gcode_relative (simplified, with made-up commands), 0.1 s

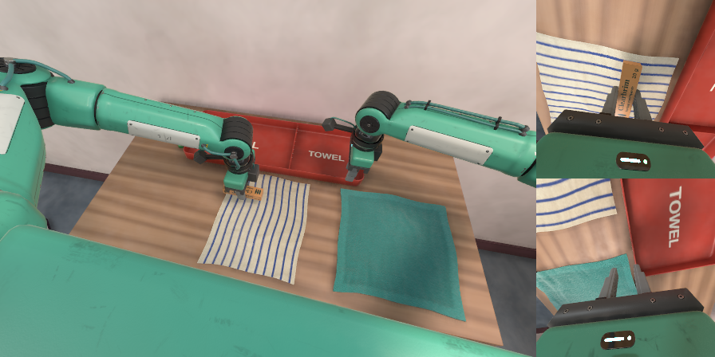R 581 -102 101, 1 1 -100, 100 1 1, 29. L 473 175 65, 0 0 -100, 100 1 0, 27. Base. Head 14 55. Camera 126 17 671, 55 14 -83, 24 -97 0

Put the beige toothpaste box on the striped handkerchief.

T2 G91 G1 X-1.2 Y-12.6 Z-6.0 A0.3 B0.1 C-0.2 S22.1
